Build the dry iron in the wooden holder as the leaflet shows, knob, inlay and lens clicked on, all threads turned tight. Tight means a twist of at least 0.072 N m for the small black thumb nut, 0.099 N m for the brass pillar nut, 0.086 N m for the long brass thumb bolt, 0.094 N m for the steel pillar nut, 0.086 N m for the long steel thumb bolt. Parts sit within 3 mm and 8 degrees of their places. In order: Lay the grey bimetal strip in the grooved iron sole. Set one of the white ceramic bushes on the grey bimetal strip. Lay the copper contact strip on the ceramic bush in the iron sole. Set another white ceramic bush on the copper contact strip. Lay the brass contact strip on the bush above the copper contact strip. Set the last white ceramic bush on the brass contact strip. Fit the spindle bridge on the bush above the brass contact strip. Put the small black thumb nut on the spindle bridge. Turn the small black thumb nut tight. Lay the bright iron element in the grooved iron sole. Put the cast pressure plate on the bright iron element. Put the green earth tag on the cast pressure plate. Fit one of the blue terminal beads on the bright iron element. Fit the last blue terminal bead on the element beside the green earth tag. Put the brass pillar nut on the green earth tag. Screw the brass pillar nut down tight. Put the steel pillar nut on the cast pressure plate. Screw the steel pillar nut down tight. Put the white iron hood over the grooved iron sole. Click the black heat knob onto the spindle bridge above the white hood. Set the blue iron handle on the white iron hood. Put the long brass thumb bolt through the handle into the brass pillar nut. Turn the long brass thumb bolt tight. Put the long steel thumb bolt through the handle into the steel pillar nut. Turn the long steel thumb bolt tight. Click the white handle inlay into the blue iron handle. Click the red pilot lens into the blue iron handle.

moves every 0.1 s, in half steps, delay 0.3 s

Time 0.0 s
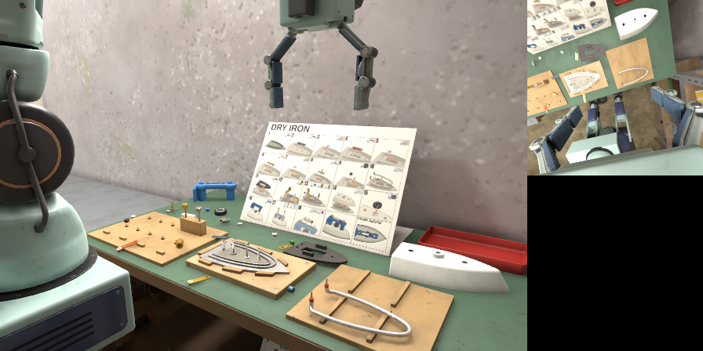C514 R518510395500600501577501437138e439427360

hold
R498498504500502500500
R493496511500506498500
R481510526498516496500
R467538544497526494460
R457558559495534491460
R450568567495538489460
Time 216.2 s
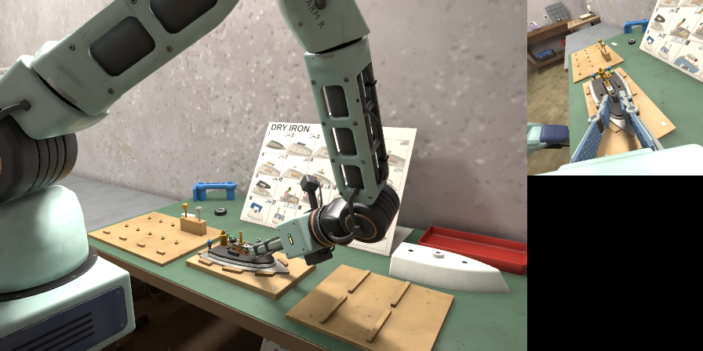C514 R496579419447550568579501561020e501466347

R500444500499496490500
R498452502499490478500
R496470504496480463500
R495484506494470449500
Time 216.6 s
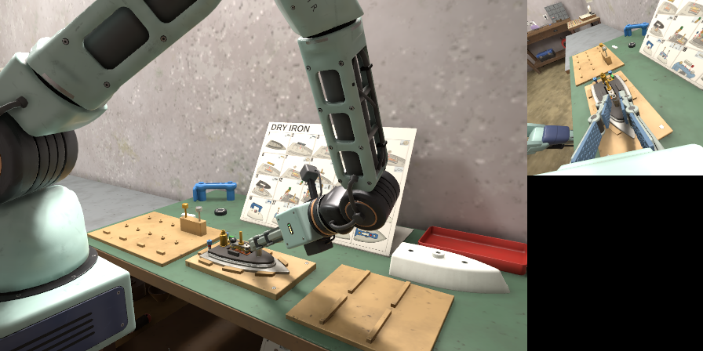C514 R497572419447551568579499561020e499462346

R495492506491462443500
R495494506489458442500
R497494506486454444500
R497492506484452448500
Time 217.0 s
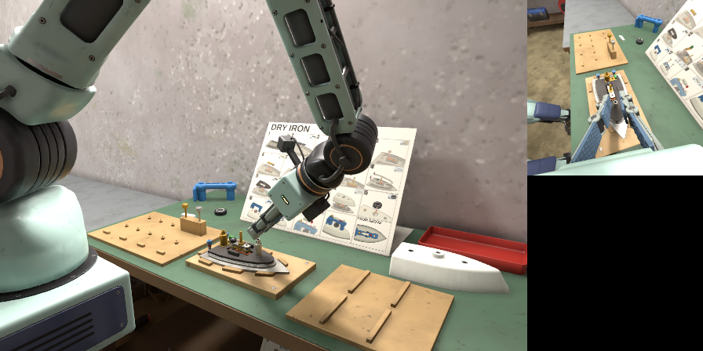C514 R496567420455569557563479575020e487449350

R497492506481450452500
R495494506479448455500
R495494506475446459500
R498494504472446463500
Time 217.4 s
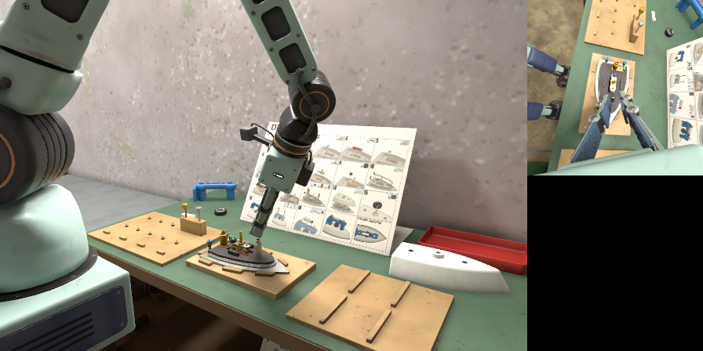C514 R495565421472589535522470593020e471438358

R498508504475452469500
R498536504478462477500
R500550502485476486500
R500544502493490495500
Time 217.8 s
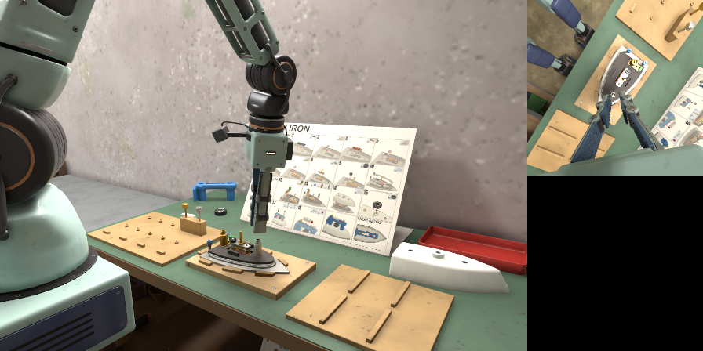C514 R494564422490599513480486597020e459434367

R500526498498498498500
R500510498
hold
hold
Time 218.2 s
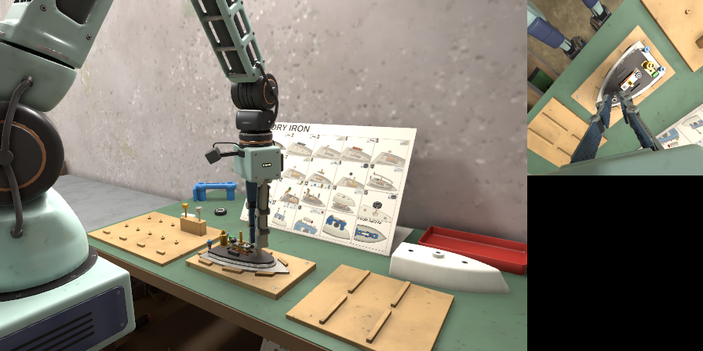C514 R494574422499600500460500592020e462436375

R500500500500500500480
hold
hold
hold
